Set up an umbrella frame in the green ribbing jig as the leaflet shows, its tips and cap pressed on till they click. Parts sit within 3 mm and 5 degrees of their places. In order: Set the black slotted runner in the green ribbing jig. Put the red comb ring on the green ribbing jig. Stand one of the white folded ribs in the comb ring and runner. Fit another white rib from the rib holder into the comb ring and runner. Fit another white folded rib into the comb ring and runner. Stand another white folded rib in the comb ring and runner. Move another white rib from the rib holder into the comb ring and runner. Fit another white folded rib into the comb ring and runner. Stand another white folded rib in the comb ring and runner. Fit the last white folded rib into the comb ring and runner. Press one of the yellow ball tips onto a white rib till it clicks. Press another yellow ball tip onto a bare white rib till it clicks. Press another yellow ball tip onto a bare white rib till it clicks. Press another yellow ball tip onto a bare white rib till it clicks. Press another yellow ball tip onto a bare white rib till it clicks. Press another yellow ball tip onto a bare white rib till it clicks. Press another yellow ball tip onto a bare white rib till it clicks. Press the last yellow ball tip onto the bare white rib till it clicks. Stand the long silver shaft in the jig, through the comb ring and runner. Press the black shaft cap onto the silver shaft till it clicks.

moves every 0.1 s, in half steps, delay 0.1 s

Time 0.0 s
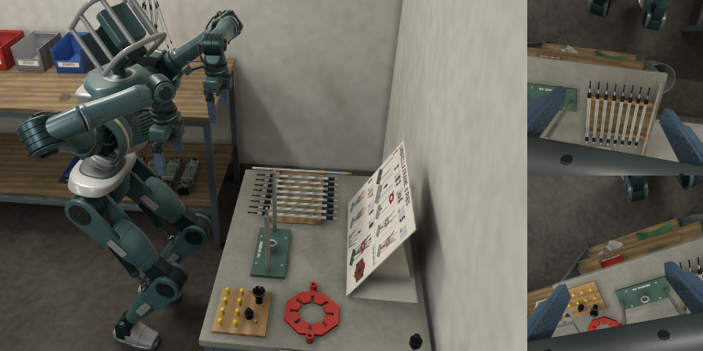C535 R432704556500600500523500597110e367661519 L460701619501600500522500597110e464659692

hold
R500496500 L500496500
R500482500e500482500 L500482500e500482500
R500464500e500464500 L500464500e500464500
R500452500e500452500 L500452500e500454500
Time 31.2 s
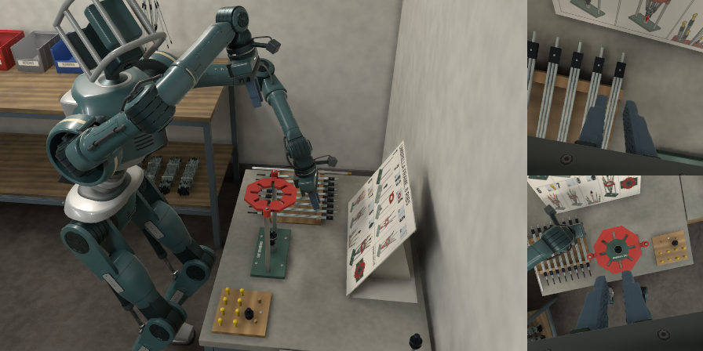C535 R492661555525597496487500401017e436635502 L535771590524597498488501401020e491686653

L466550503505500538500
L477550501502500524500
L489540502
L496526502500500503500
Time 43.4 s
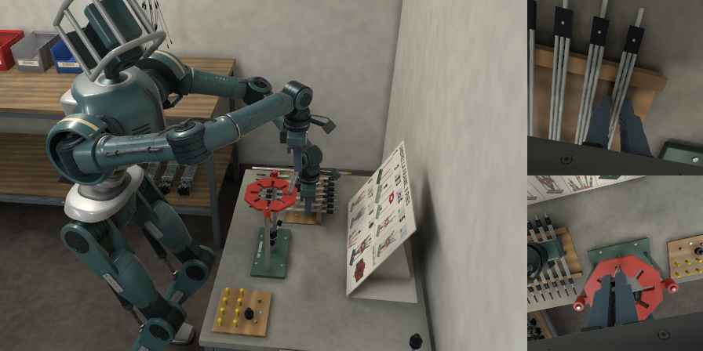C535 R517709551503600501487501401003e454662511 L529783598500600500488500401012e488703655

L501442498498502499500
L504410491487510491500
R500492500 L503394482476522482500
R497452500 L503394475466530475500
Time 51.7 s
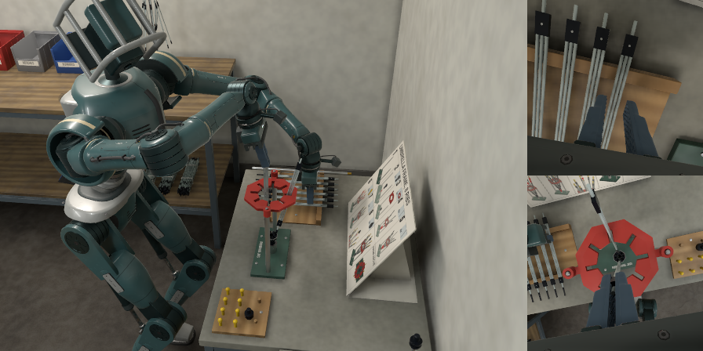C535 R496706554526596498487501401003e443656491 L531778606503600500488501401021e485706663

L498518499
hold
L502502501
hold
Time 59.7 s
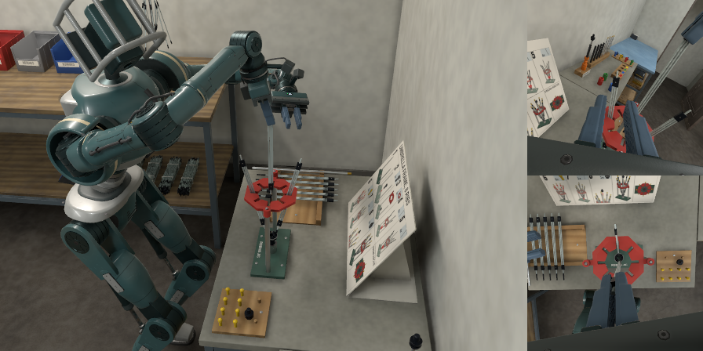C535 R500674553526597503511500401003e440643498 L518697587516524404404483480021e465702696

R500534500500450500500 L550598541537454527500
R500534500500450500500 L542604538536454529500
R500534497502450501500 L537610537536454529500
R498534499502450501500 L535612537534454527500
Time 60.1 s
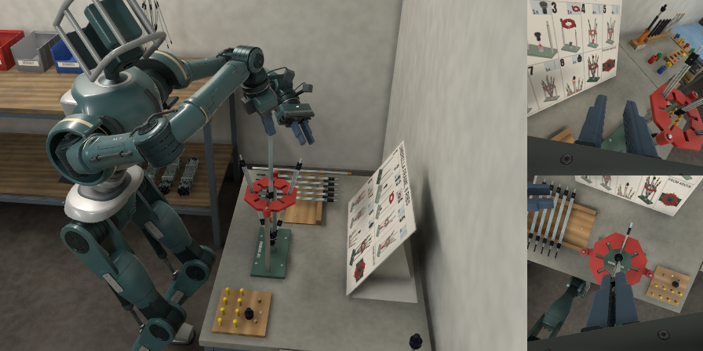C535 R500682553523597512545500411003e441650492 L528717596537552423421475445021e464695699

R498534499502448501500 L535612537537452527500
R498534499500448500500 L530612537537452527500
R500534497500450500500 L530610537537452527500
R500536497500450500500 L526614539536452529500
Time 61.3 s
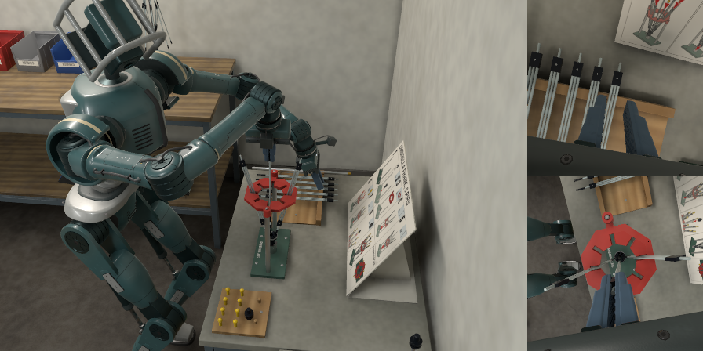C535 R499700552503596527599501486003e445668488 L541767613536593496488500401021e478708676

R500500500
hold
R500504500 L494506501501500506500
R500512497 L484518501502502518500
R501518496 L473532503504502532500
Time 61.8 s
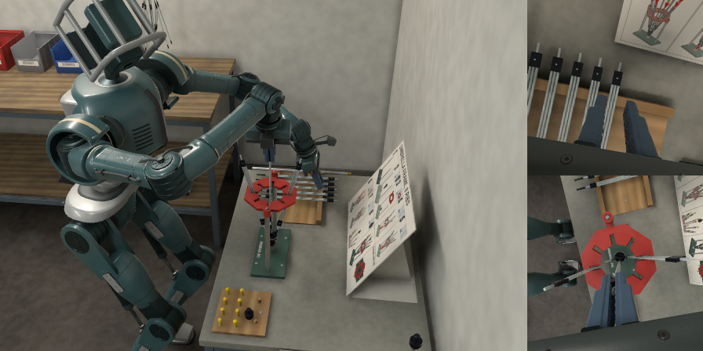C535 R499701552503596527599501487003e445668488 L540767613535594496488500401021e478708676

R501520496 L462544505507500545500
R500520497 L462550505506500544500
R500518500 L470552503504502532500
R500514500 L483546503503500517500
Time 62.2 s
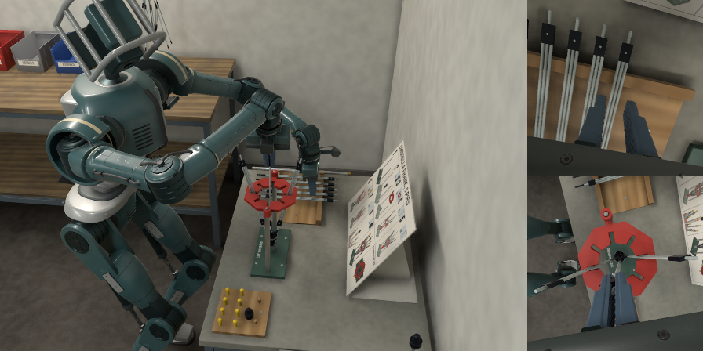C535 R499705551503596527599501487003e444670487 L534775613508600499488500401021e480710670

L494534501501500506500
L499520502
L499508502500500500500
L500502500
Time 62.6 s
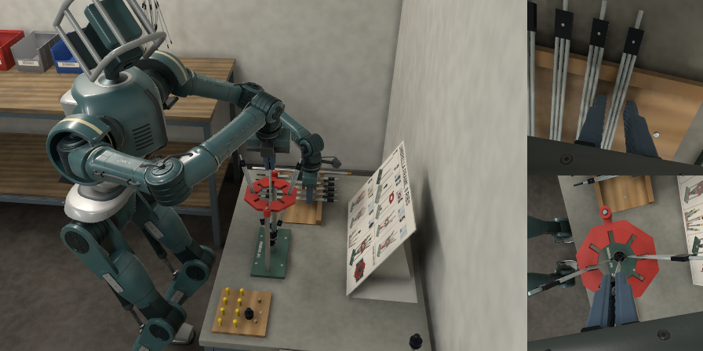C535 R499706551503596527599501487003e444671487 L532783614500600500487500401021e480713667

hold
hold
R499500492506500499500 L500498500500500500479
R496502478511500498500
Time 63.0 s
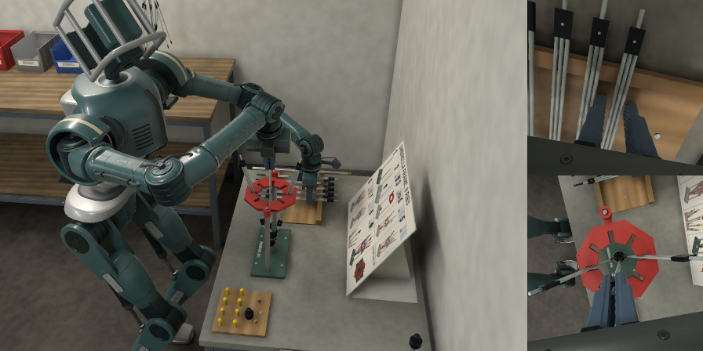C535 R499706551503596527599501487003e444671487 L531783614500600500487500401021e480713667

R496502465516500499500
R494504456518500498500
R493506455521500498500
R494508456521500498500
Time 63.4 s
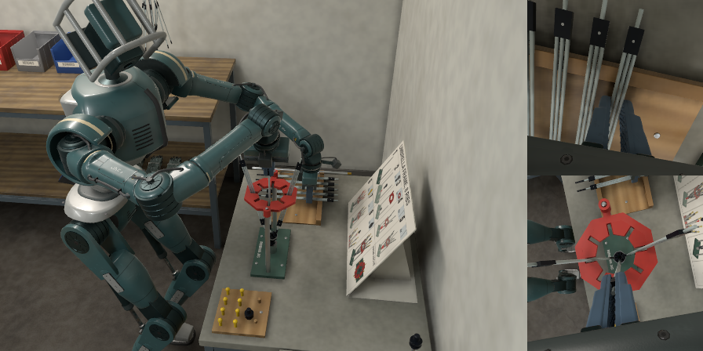C535 R498707544504593537599500487003e439675479 L531783614500600500487500401012e480713667

R494508464518500498500
R497506473513500499500
R498504486
R499502494503500500500
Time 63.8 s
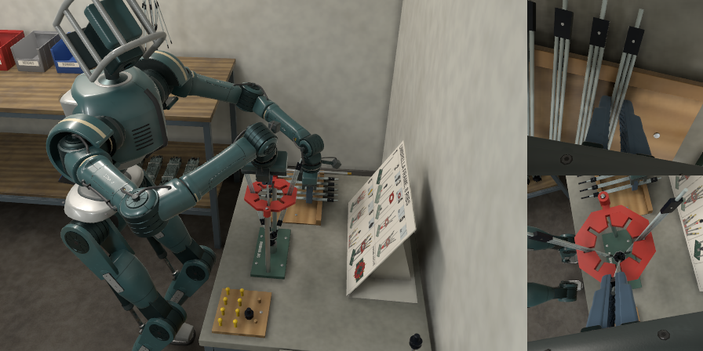C535 R497708536506587549599500487003e432680472 L531783614500600500487500401012e480713667

hold
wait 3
R500500503
R502502504
hold
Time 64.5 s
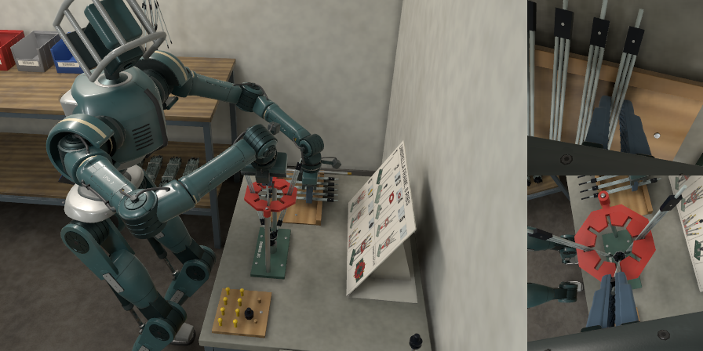C535 R497708536506587549599500487003e432681472 L531783614500600500487500401012e480713667

hold
hold
R500502500502500501514 L500474500
L501442496498502499500
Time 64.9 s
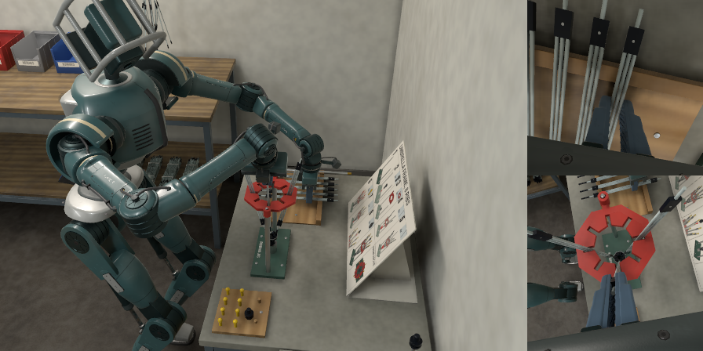C535 R497708536506587549599500487003e432681472 L531783614500600500487500401012e480713667

L503410485487510491500e501462536
R499490502e499488502 L502394474476522482500
R500446503498506499500 L500394463466530475500
R501402506497514500500 L499404457461532472500
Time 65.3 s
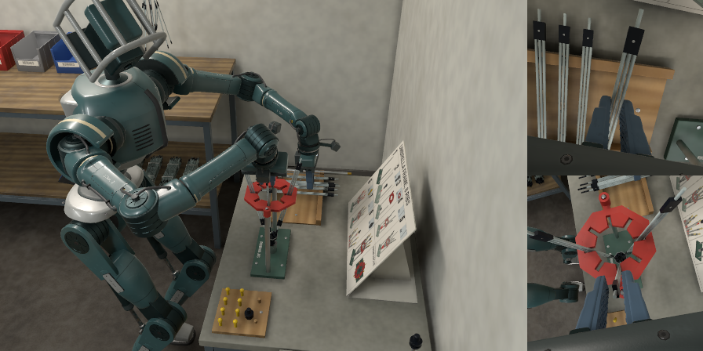C535 R497708536506587550599501487017e432680472 L532766611507599491479493402012e480707673

R498398516495534504500 L498408454461534469500
R498420523494552508500 L498408454461536469500
R498442526494562508500 L498408454459536471500
R498452526493564507500 L498406454459534471500
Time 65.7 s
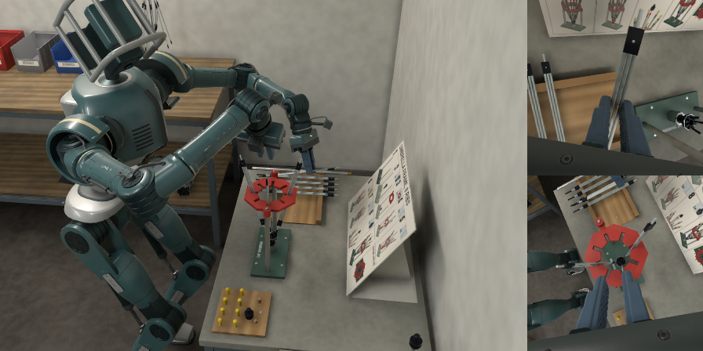C535 R497687540515589544591504460017e433669474 L531744600523588457449473418012e476703683

R496456526491564509500 L496406455459534471500
R494454525491564509500 L493404455459536471500
R495456524493564510500 L494404456459536471500
R495456524494564508500e503436540 L493404458461534469500
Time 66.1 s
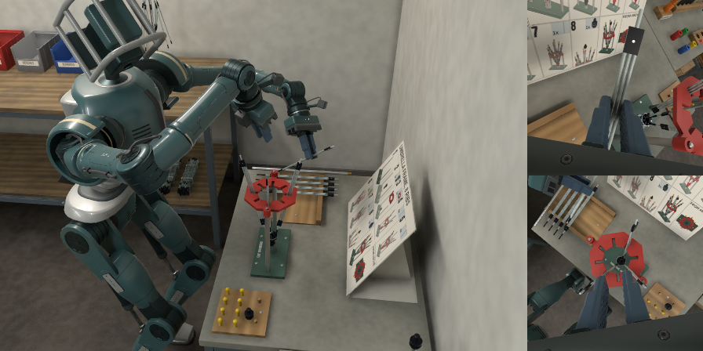C535 R495678545526592528564505423017e434658479 L530724591524566429424467444012e472702688

R494456523493564507500 L492404457461534469500
R492454524493564507500 L490402459459534468500
R492456524491564509500 L489404460458536470500
R492456524493562510500 L487402461459536471500
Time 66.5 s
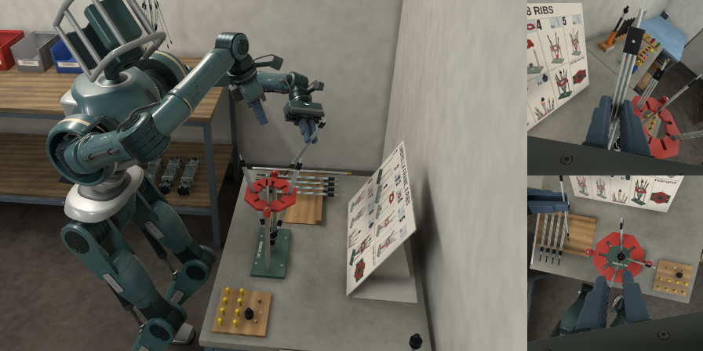C535 R494669550529595510522504403017e435645488 L528703582515537408407474474012e472705687

R493462520495552506500 L482402457461536469500
R492472514495540504500 L471406452461534469500
R495486506496522502500 L449420438467528474500
L427438427474522481500
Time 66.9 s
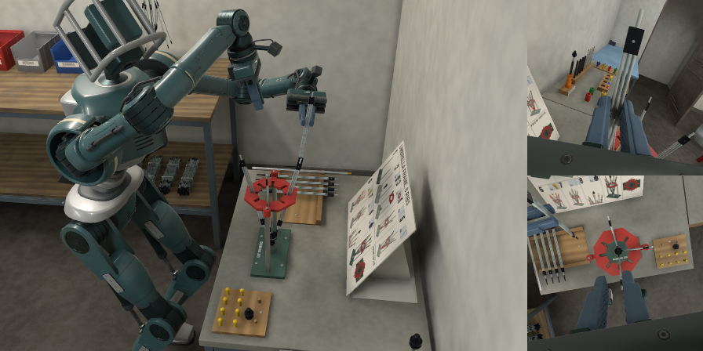C535 R492661554526597497488500401017e436635500 L523684573496509400400492504012e477712676

L412462424484512488500
L408490426
L419514439498502499500
L435530453
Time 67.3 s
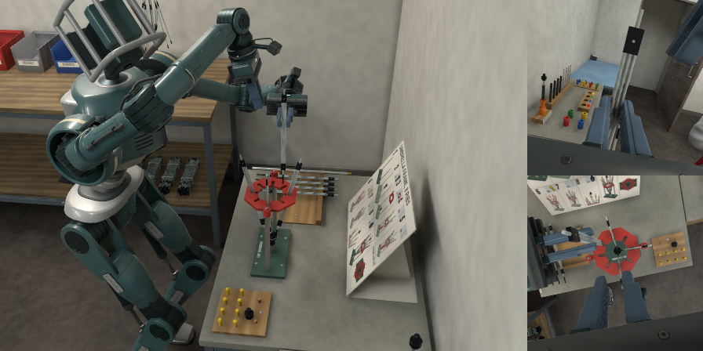C535 R492661554525597496487499401017e436635502 L505678557488500401401500512012e479715668

L464538474
L487536491
L498524499
hold
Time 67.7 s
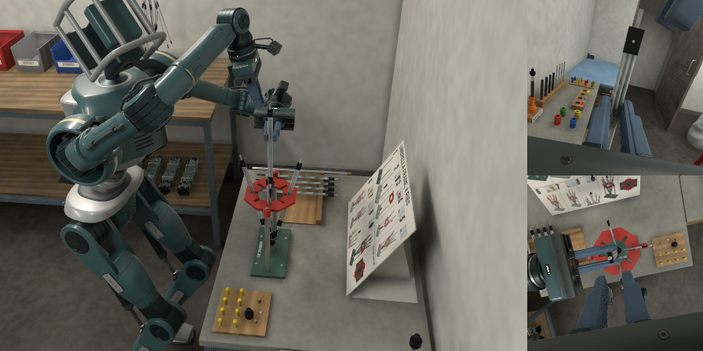C535 R493661554526597496487499401017e436635501 L498685552488500401401500512012e477719667

hold
hold
hold
R518514498
R535530496
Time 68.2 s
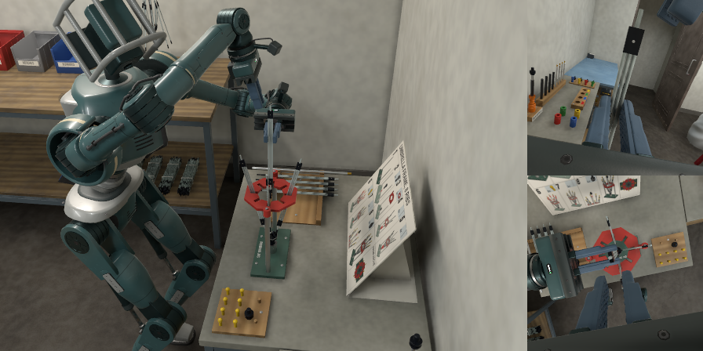C535 R493661554526597496487499401017e436635501 L499685552488500401401500512012e477719667

R535540496
R527540497
R514526498
hold
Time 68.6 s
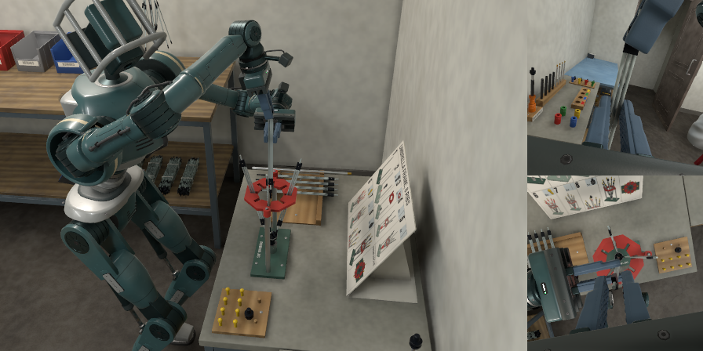C535 R499669554525597496487499401017e439638502 L499685552488500401401500512012e477719667

hold
R500498500500500500482
hold
R500500500
hold
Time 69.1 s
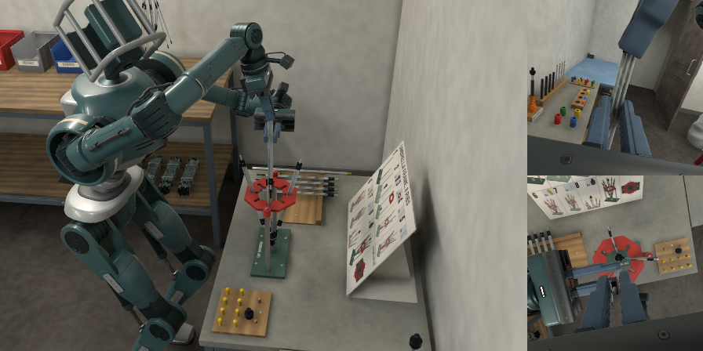C535 R500670553525597496487499401008e439639502 L499685552488500401401500512012e477719667

hold
R500500500500500500500
hold
hold
L500500500502500501514
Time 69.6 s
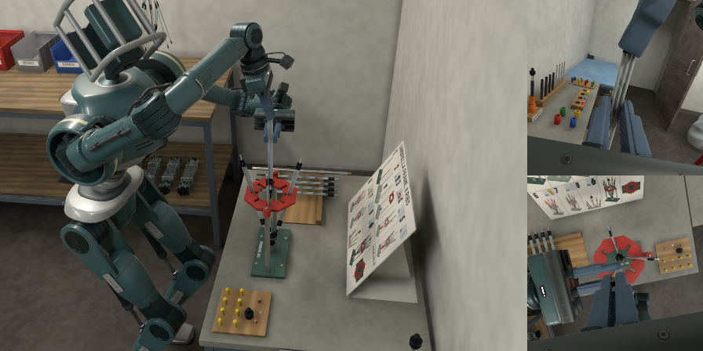C535 R500670553525597497487500401003e439639502 L499685552488500401401500512012e477719667

hold
hold
hold
L504500528
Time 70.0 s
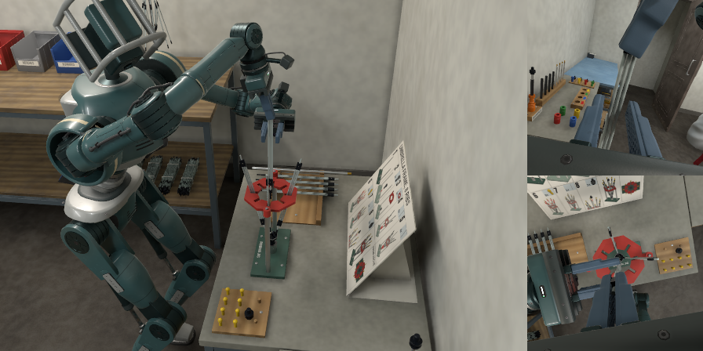C535 R500670553525597496487500401003e439639502 L499685552488500401401500512026e477719668

L511502580
L527508616503494502495
L543516622511484508500
R500508500500490500500 L561528611521474515500e456452594
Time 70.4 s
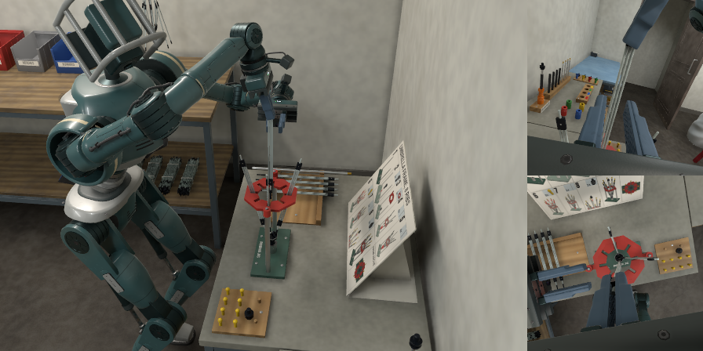C535 R500670554525597496487500401003e439639502 L502686569491502400400498509021e472719678

R500522503500470500500 L575542594528464523500
R502534504502454501500 L580560580533458526500
R502538504502450501500 L572576567536456526500
R499536504502450501500 L563588560537454527500
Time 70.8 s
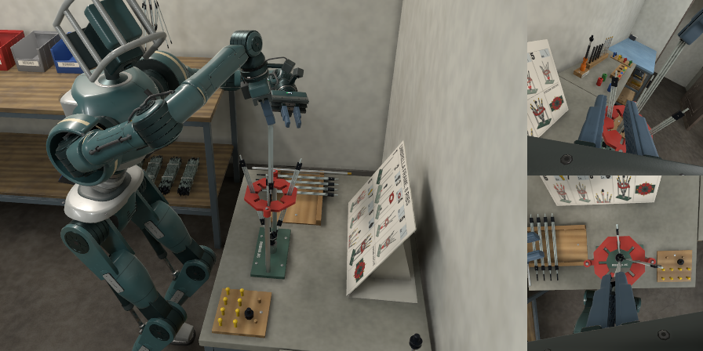C535 R500675554526597503510500401003e440642499 L517696588515523404403483481021e464708695

R498536506500450500500 L553598553536452529500
R499536504500448500500 L545606550536452529500
R502538504502448501500 L539610545536454529500
R502536504502450501500 L536610546537454527500
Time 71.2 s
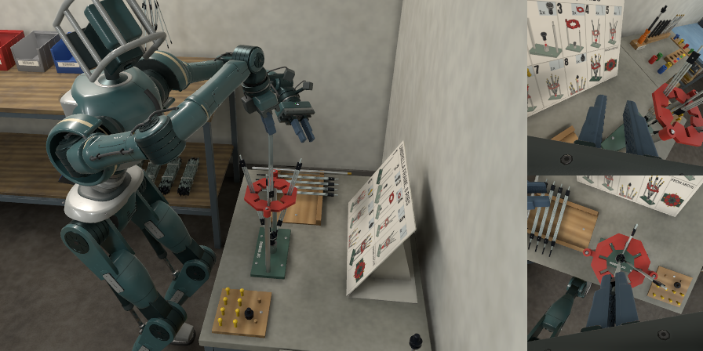C535 R500682555523597512546500411003e441649494 L528717599537551423421475445021e461700700

R499536504502450501500 L533612546537452527500
R498536506500450500500 L533612546536452529500
R499536504500450500500 L530614547536452529500
R499536504500450500500 L529612548537454527500
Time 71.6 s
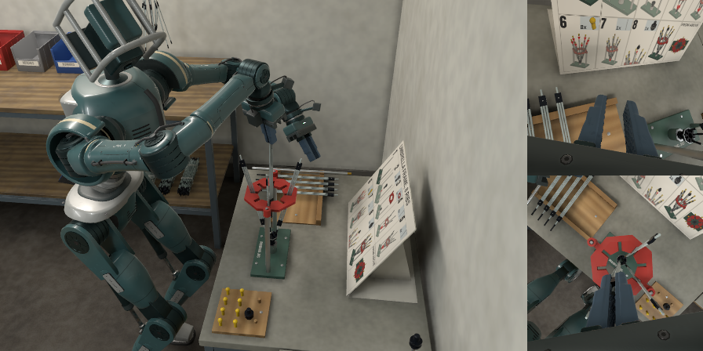C535 R500690556517596520574500433003e443657491 L535740609545576454449479416021e465703696

R499534504502450501500 L528610547537454527500
R499534504502450501500 L524598542533458526500
R499536504502448501500 L517580535528466520500
R499534504500454500500 L511550523518478513500
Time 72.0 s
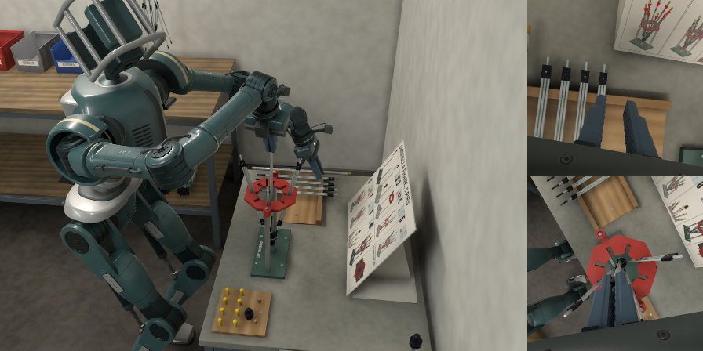C535 R500697557509596526593501464003e445663491 L541762618538592488481495402021e472710685

R499526504501464498500 L503520510508490506500
R499516502501476498500 L500504503
R500506500500488500500
R500500500
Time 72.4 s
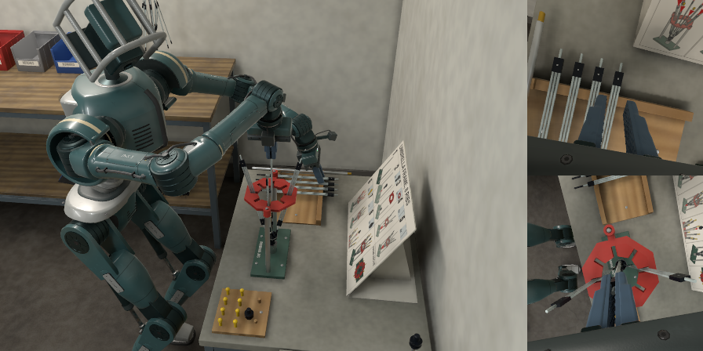C535 R500702557504596528599500486003e447668491 L542767621535594496488500401021e474712680

hold
hold
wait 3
R498500499
hold
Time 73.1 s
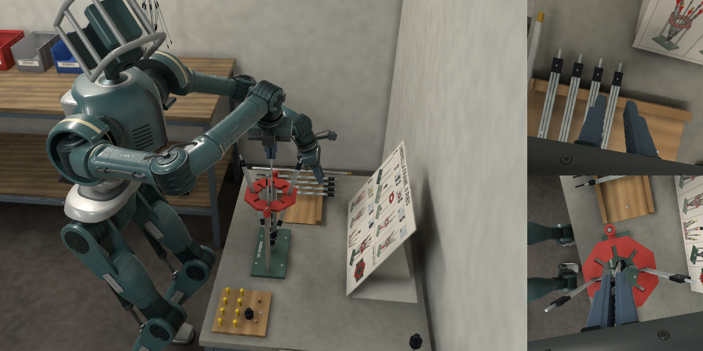C535 R500702557503596527599500487003e447668492 L542767620535593496488500401021e474712680

hold
hold
R500508500e498494499 L489512502502500511500
R500516500e498502496 L476526502504500525500
R500520500e500508497 L466540503505500538500
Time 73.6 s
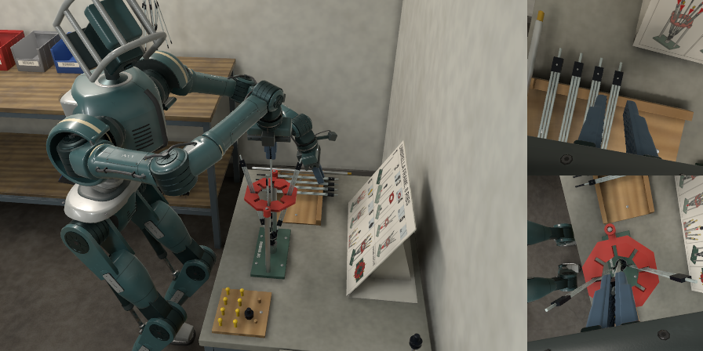C535 R499703557503596527599501487003e447668491 L541767621533594496488500401021e474712680

R500520500 L459548505506500546500
R500514500 L465552504505500538500
L477550501502500524500
L489540502502500511500
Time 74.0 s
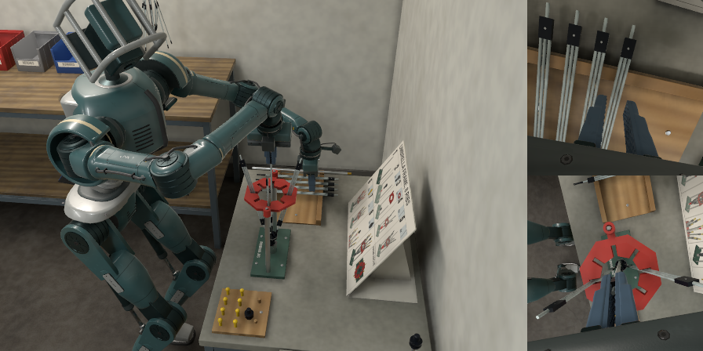C535 R500706557503596527599500487003e446669491 L534777621505600500488500401021e477714673

L497528500
L500514500
hold
hold
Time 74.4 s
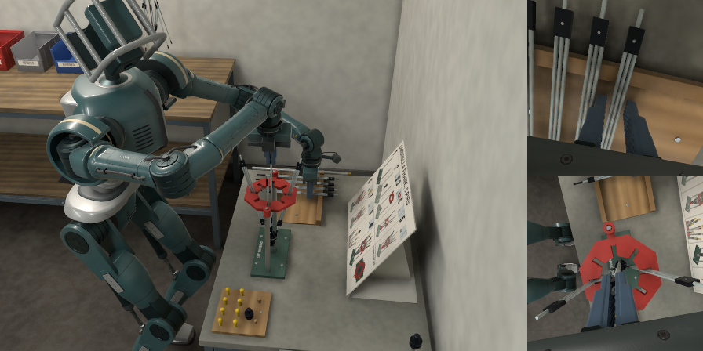C535 R499706557503596527599500487003e446669491 L532783621500600500488500401021e477717671

hold
hold
R500500510494500501500 L500500500500500500479
R502500521490500500500
R504502535484500501500
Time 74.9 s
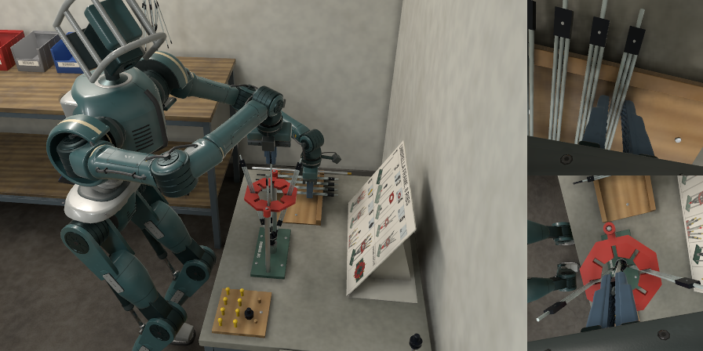C535 R500706558503596526599501487003e447669491 L532783621500600500488500401016e477717671

R506502539482502502500
R507504545479502502500
R507506542480500503500
R506506536483500503500
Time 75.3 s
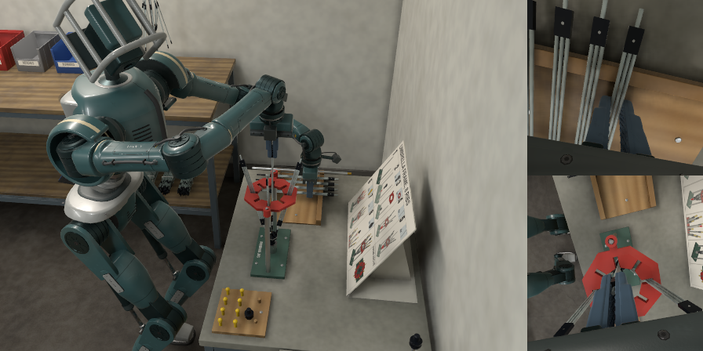C535 R501707567501599512599501486003e452665503 L532783621500600500488500401012e477717671

R504504525487500501500
R502502514493500500500 L500500500
hold
R500500500
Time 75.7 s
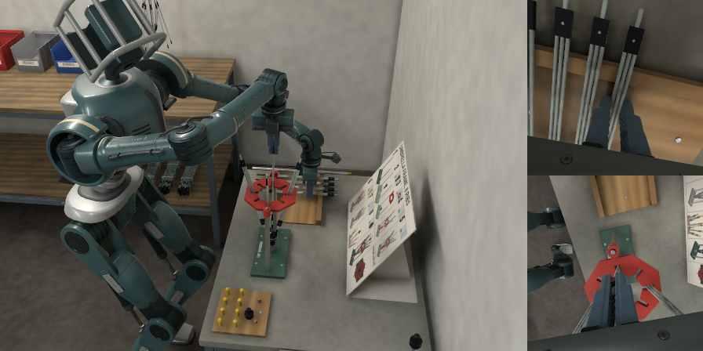C535 R501708572500600504599501487003e454663512 L532783621500600500488500401012e477717671

hold
R500500500500500500514 L500496500
L500472500
R500500500 L501442496498502499500
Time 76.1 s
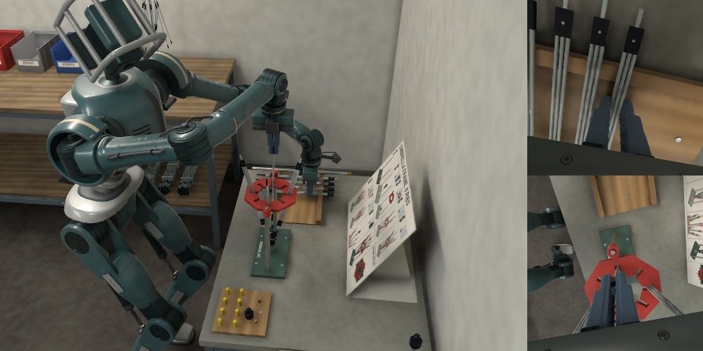C535 R501708572500600505599501486008e454663512 L532783621500600500488500401012e477717671

L502412484487510491500
R500492500 L501396468476520482500
R498448499500506500500 L500394456466530475500
R498404496501514498500 L498402449463534473500
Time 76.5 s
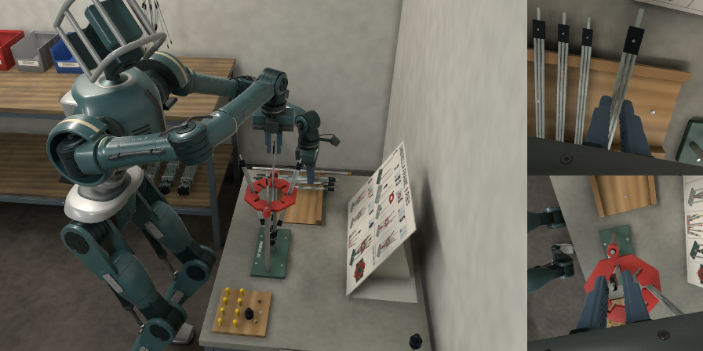C535 R501708572500600504599501486017e454663512 L532766618507599491480493402012e476711677

R494398488504534495500 L497406446459536471500
R490420480503552492500 L497408446459536471500
R488440476506562492500 L497408446459536468500
R488452476507562490500 L497406446459534468500
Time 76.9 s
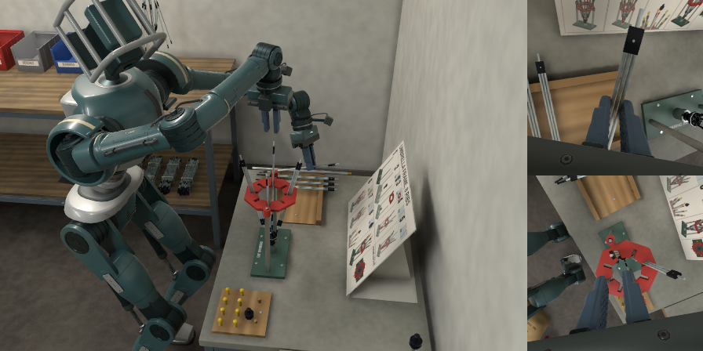C535 R500687569505600506591498459017e451654512 L532744606522588457449473418012e472708685

R488456476506564492500 L494404446459534471500
R488456476506564492500 L493404448459536471500e492494511
R489456475506564492500 L493404448459536471500
R489456475504564491500 L492404450461534469500
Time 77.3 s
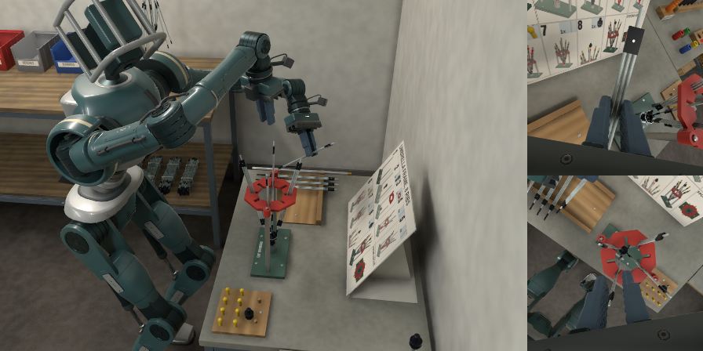C535 R497678564514599506563496423017e446647506 L530724595525566429424467444012e470707689

R489456475504564491500 L489402450459534468500
R489456475506562492500 L488402452458536470500
R487456473506562492500 L490402453459536471500
R487456473506562492500 L488402452461536469500
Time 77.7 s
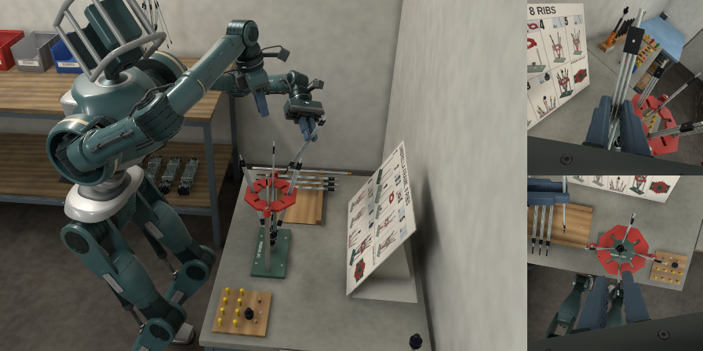C535 R495668558522598502522497403017e440640502 L528703584515537408407474475012e471710686

R489462477505552494500e472468497 L480402449461534469500
R492472484504538495500 L469406443461534469500
R496486492502522497500 L449420434467528474500
L428438426474522481500
